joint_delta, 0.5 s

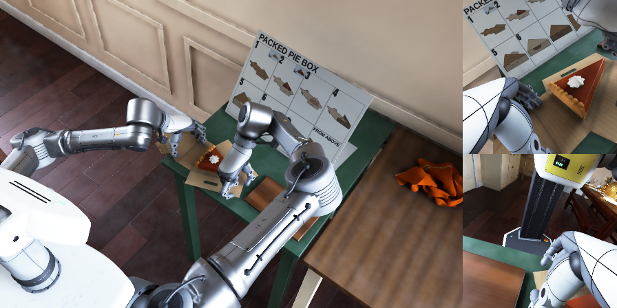R joints 89 43 -105 70 -46 91 66, 557 -163 16, -8 -24 -97, -89 45 -4, 28, tips 15 20 122, 17 82 124, 7 47 81, -11 43 71. L joints 49 39 -49 115 44 -75 49, 634 50 18, -5 -13 -99, -89 45 -2, 80, tips 11 -4 134, 25 -100 135, 8 -101 134, -11 -101 131. Torso joints 591. Camera -55 -399 1060, 55 24 -80, 42 -91 1

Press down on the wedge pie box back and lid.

R500499500498501502499501t500500500i500500501m500500500r500500501 L483521508497509521479503t499502500i500500500m499501501r500500500
